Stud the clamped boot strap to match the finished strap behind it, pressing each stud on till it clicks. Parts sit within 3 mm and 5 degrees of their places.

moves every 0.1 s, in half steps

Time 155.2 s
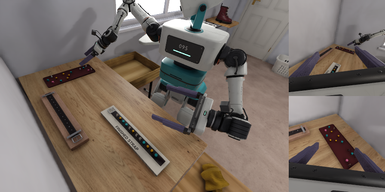C543 R404635480424564496495501600128e479558545 L523597349412507546542467585128e625638360

hold
R500500500502500501500
hold
hold
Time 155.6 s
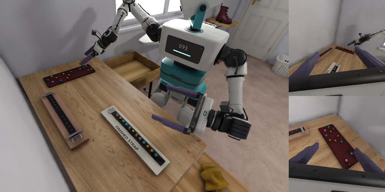C543 R404636481423564497496500600128e479557545 L523597349412507546542467585128e625638360

R500486500500500500460
R496472502500500500460
R470472507500502500460
R438480512499504502500
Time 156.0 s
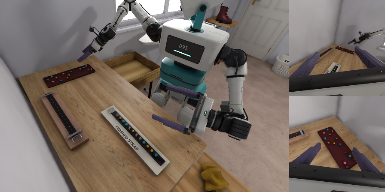C543 R399630482423564497497500600103e481556545 L523597349412507546542467585128e625638360

R410492519499504502460e478520493
R398502523501504503460
R401530522501504503460
R413562518499504502470
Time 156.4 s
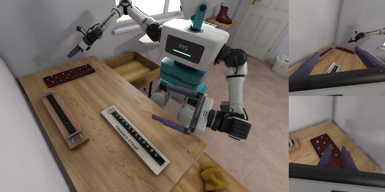C543 R378634486423563500500500600024e474562542 L523597349412507546542467585128e625638360

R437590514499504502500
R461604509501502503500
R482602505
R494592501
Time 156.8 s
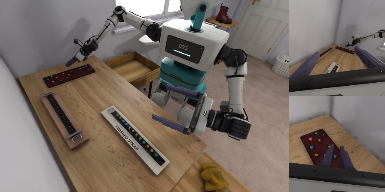C543 R370656488422563501501500600023e465573536 L523597349412507546542467585128e625638360

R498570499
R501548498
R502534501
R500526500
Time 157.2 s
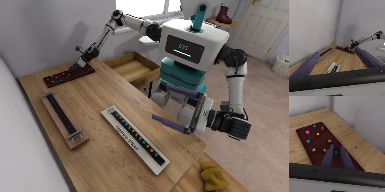C543 R370666488422562501501500600023e462579533 L523597349412507546542467585128e625638360

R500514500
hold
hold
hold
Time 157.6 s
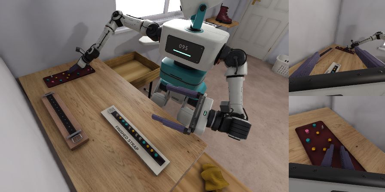C543 R370668488422562501501500600023e461580533 L523597349412507546542467585128e625638360

hold
R500486500
R503470499
R523462493
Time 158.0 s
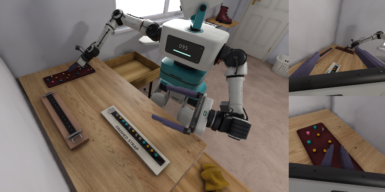C543 R371663488422562501501500600023e462578533 L523597349412507546542467585128e625638360

R546462487500498500500
R564480481501496498500
R569504480499496497500
R545526486
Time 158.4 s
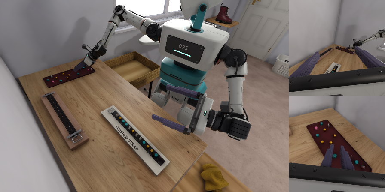C543 R384661484423563499499500600023e465572536 L523597349412507546542467585128e625638360

R514536497
R500536500
R500526500
R500512500
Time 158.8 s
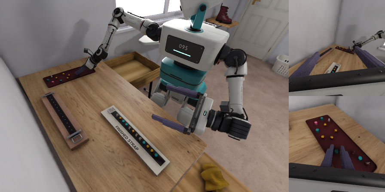C543 R385667484423563499499500600023e464575535 L523597349412507546542467585128e625638360

R500504500
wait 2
R500502500
R500506500500500500477
hold
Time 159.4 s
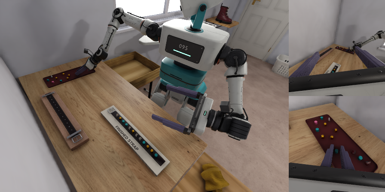C543 R385668484423563499499500600023e463576535 L523597349412507546542467585128e625638360

hold
hold
hold
hold
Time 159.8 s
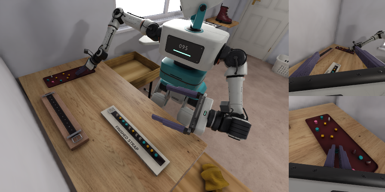C543 R385668484423563499499500600013e463576534 L523597349412507546542467585128e625638360

R500496500
R500482500
R499462497
R496438481500496500500e515482514
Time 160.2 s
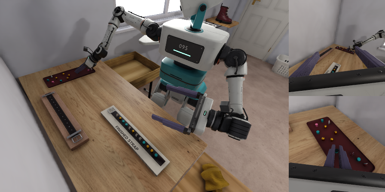C543 R385662483423563499498500600013e464574536 L523597349412507546542467585128e625638360

R491422459500492500500
R480434423500488500500
R471456394500482500500
R467476377500478500500
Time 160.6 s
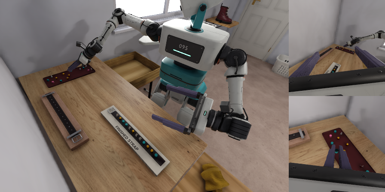C543 R380650464424564490487500599013e463576534 L523597349412507546542467585128e625638360

R467486373499478502500
R467494370499478502500
R466500371501478503500
R467504373499478502500
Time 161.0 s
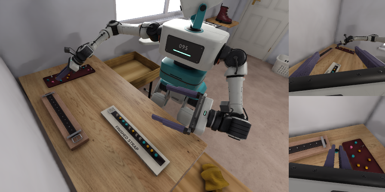C543 R373649435426564478471500596013e455592520 L523597349412507546542467585128e625637360

R467506373499478502500
R470512384499480502500
R476520404499482502500
R485528441
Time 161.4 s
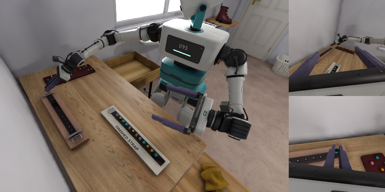C543 R367652412430563467458501591013e450603501 L523597349412507546542467585128e625637360

R493530474502496501500
R497520493
hold
R501502503
hold
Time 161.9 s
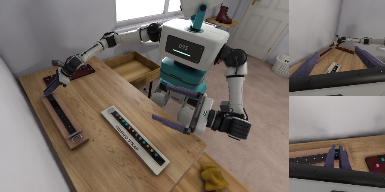C543 R366656410430563467457500590013e450605497 L523597349412507546542467585128e625637360

hold
hold
R503508507
R505516510
R503522507
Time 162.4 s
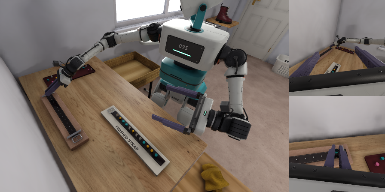C543 R367657411430563467457499590013e451605499 L523597349412507546542467585128e625637360

R501522503
R500518500
R500512500
R500510500
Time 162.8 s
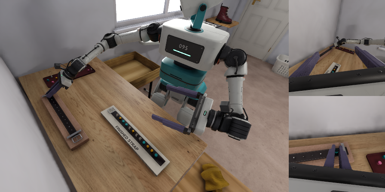C543 R367661412430563467457500590013e451607498 L523597349412507546542467585128e625637360

R500510500
hold
R502504501
hold
hold
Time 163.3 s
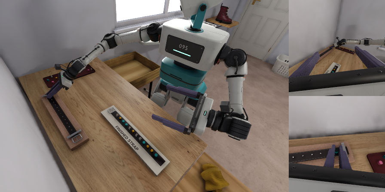C543 R367662412430563467457500590013e451607498 L523597349412507546542467585128e625637360

R502504501498500499510
R502504501498500499505
hold
hold
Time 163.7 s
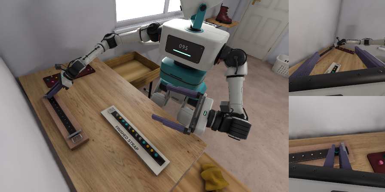C543 R367663412430563466457500590023e451607499 L523597349412507546542467585128e625637360

hold
hold
hold
hold
R498496499
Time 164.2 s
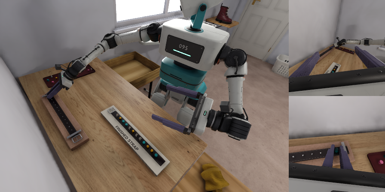C543 R367663412430563466457500590018e451607498 L523597349412507546542467585128e625637360

R498490499
R500484500
R499482502
R498488499
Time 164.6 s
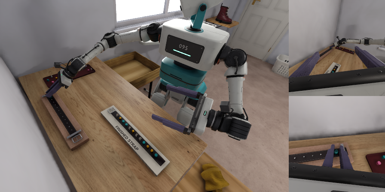C543 R367659412430563467457500590018e451606499 L523597349412507546542467585128e625637360

hold
R500500500
R502500501500500500482
hold
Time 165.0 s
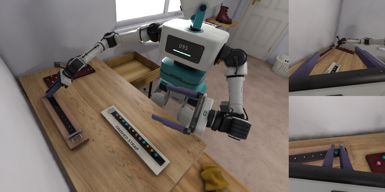C543 R367659412430563466457500590018e451606499 L523597349412507546542467585128e625637360

hold
hold
R500502500
R499510502501500498500
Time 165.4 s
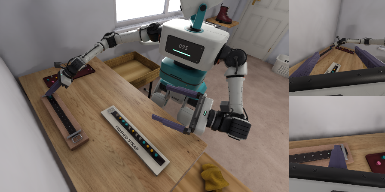C543 R367659412430563467457500590000e451606499 L523597349412507546542467585128e625637360

R501518503502500497500
R502526504503500495500
R505536503
R506546506504500493500
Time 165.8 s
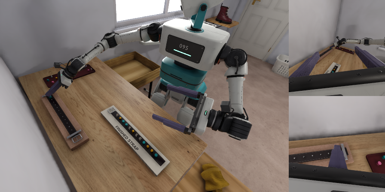C543 R367660412430563466457501590000e451606498 L523597349412507546542468585128e625637360

R506552509
hold
R506552509506502490500
hold
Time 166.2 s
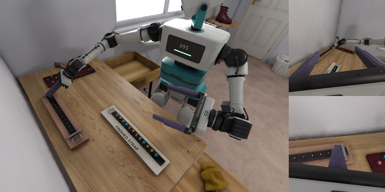C543 R367660412430563466457501590000e451607499 L524597349412507546542468585128e625637360

hold
R504544505507500493500
R502532504506500494500
R502516501504500498500
R500500500503500499500
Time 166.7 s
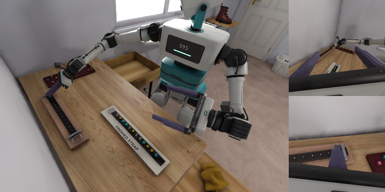C543 R367660412430563466457500590000e451606499 L523597349412507546542467585128e625638360

R500484500501500498500
R498466503
R491454530500506500500
R483454560500510500523
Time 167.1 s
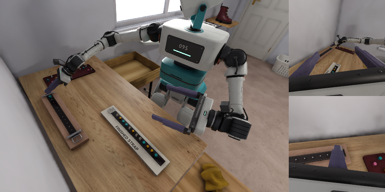C543 R367655413430563467457500591000e451604501 L523597349412507546542467585128e625637360

R474466590500516500500
R470482611499520502500
R467494619499520502500
R466500621499520502500
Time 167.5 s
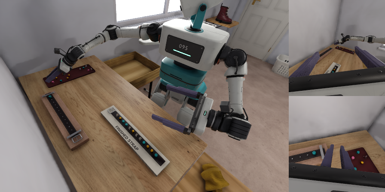C543 R361649434425562476470500595023e453597514 L523597349412507546542467585128e625637360

R467512619499520502500
R470526614502520501500
R474548593502518501500
R480564568500512500500
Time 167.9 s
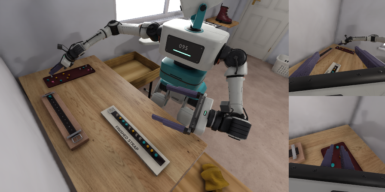C543 R353654462422561489486500599023e455592521 L523597349412507546542467585128e625637360

R491566537500506500500
R498552511
R500538500
R501528498
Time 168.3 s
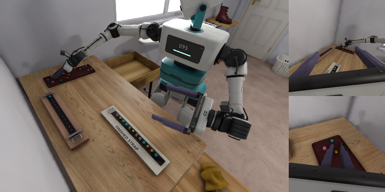C543 R351666466421561490488500599023e455596520 L523597349412507546542467585128e625637360

R500516500
hold
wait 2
R500500500500500500477
hold
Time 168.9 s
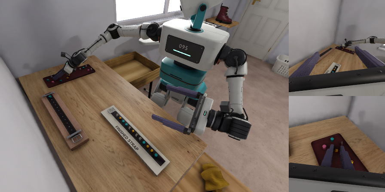C543 R351668466421561491488500599023e455597519 L523597349412507546542467585128e625637360

hold
hold
hold
hold
R500492500
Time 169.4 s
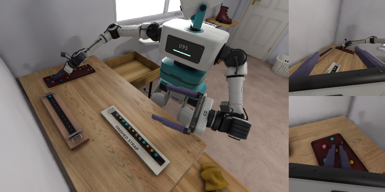C543 R351668466421561491488500599013e455597519 L523597349412507546542467585128e625637360

R500478500
R503456495
R505436484500498500500
R511430460500494500500
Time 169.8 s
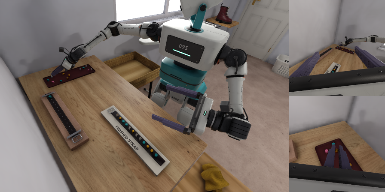C543 R352657464421561490487500599013e455594521 L523597349412507546542467585128e625637360

R523440427500488500500
R531456403500482500500
R535474392500480500500e488512471
R537488386500480500500e485520460
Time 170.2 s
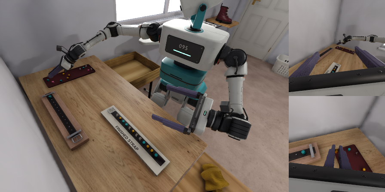C543 R360649442424561480474500597013e454594518 L523597349412507546542467585128e625638360

R537496386499480502500e486524455
R537502386499480502500
R536506388500480500500
R532512397500482500500
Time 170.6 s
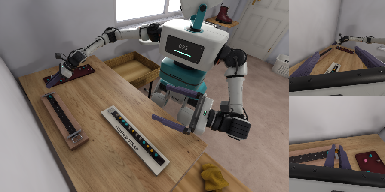C543 R368649417427561468460500592013e451600506 L523597349412507546542467585128e625638360

R530518412500484500500
R523524438498488499500
R509526470
R503524492
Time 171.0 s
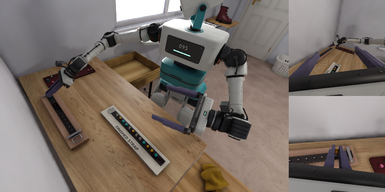C543 R372655406430561463454500589013e450605498 L523597349412507546542467585128e625638360

R501512498
hold
hold
R501508503
R501518506
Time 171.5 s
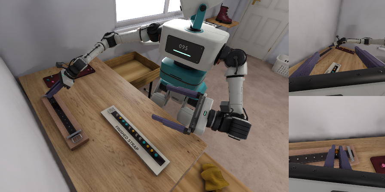C543 R372656406430561463454501589013e451605498 L523597349412507546542467585128e625638360

R501522506
R501520503
R500518500
R500514500
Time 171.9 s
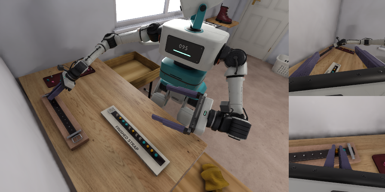C543 R372661406430561463454501589013e451607498 L523597349412507546542467585128e625638360

R500510500
R500510500
hold
hold
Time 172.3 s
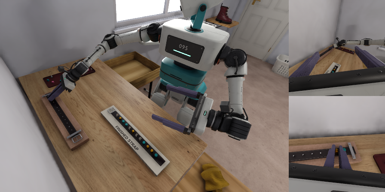C543 R372662406430561463454501589013e451608498 L523597349412507546542467585128e625638360

R502504501502500501510
R502504501502500501505
R502504501501500498500
hold
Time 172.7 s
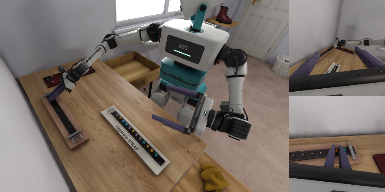C543 R372662406429560463454500589013e451608498 L523597349412507546542467585128e625638360

hold
hold
hold
R498490499
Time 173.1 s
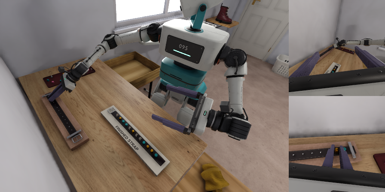C543 R372662406430561463454500589018e451608498 L523597349412507546542467585128e625638360

R498482499
R500480500
R500482500
R500488500
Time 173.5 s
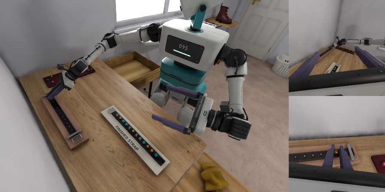C543 R372658406430561463454500589018e451606498 L523597349412507546542467585128e625638360

hold
hold
R500500500500500500482
hold
hold
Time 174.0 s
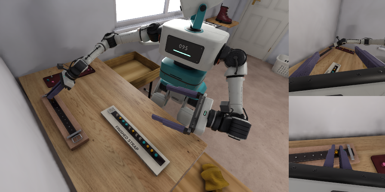C543 R372658406430561463454500589014e451606498 L523597349412507546542467585128e625638360

hold
R499502502
R499510502501500498500
R501518503
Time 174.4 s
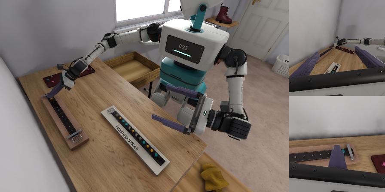C543 R372659407430561463454500589000e451606498 L523597349412507546542467585128e625638360

R503524502502500497500
R504534505503500495500
R506542506504500493500
R508548510505502492500
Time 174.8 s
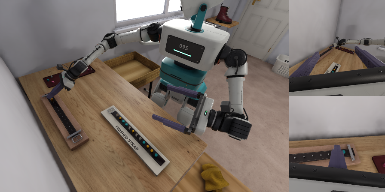C543 R371659406430560463454501589000e451607498 L523597349412507546542468585128e625638360

R510548511
hold
R512546510508500491500
hold
hold
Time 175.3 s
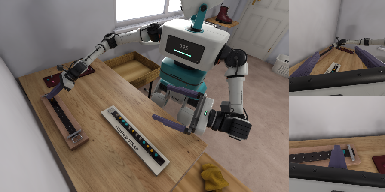C543 R371660406429560463454501589000e451607497 L523597349412507546542467585128e625638360

R512536510
R511526509507500493500
R510510506505500496500
R508494505501500498500
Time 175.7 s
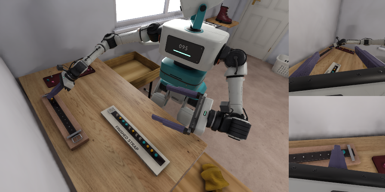C543 R371660406429560463453500589000e451607498 L523597349412507546542467585128e625638360

R507480504501500498500
R503466507
R500458531501506498500
R500460564501512498523
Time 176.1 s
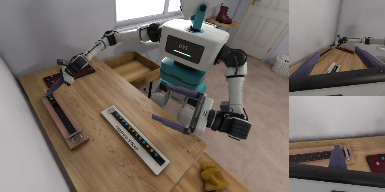C543 R372653409429561464455500589000e451604501 L523597349412507546542467585128e625638360

R497470595501516498500
R496484614501520498500
R498494622500522500500
R497500624500522500500
